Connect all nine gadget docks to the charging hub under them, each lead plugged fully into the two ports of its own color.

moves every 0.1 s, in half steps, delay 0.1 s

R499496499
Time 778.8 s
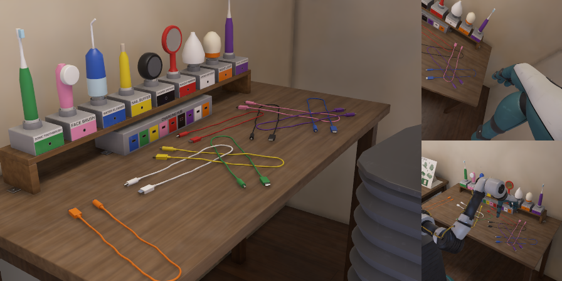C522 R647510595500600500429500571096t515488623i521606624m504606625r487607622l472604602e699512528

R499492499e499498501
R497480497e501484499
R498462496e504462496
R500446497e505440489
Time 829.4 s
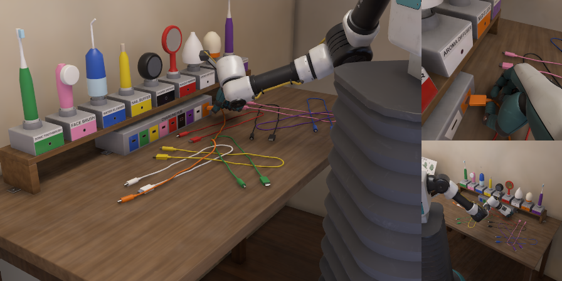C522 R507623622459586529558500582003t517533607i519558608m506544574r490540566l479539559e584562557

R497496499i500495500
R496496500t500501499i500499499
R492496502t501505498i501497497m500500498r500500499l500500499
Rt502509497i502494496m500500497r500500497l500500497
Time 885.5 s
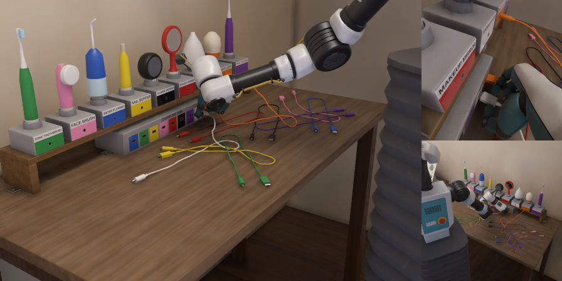C522 R495624613467591527559498580011t517528608i518562608m507545563r490543555l478542550e575564568

R513496494498500500500
R517496493496498503500
R519496491496496503500i500502500m500499502r500499502l500499501
R515496492i500500499m500499506r500498504l500499503
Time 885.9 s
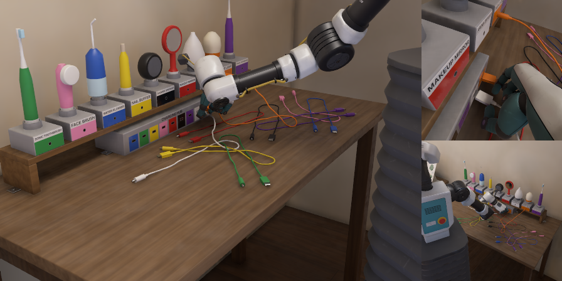C522 R498624612467591525559499581012t517528607i517566608m507545563r490543555l478542550e577564570

Rt501501500m500498507r500498507l501498506
Ri500499500m500499507l500499504
Rm500500506
Rr500500502l500500502
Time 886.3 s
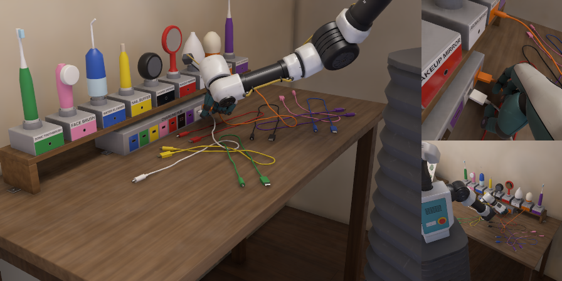C522 R499624611466591524558500581010t517529607i517566608m507543571r490541562l478540556e580564572

Rr500500502
R500496498r500500502
R497498494r500500502l500500502
R496500490t500505500i501495500m499500501r500500502l501499502
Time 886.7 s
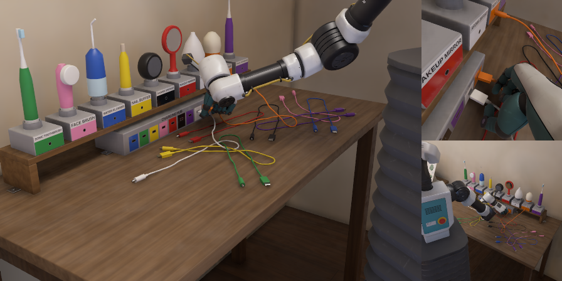C522 R499624611466591524558500581010t518529607i517565608m507544573r490541565l478540558e580564572

R497500492
R497500494i501494500m500500501
Ri500494500
Ri500494500
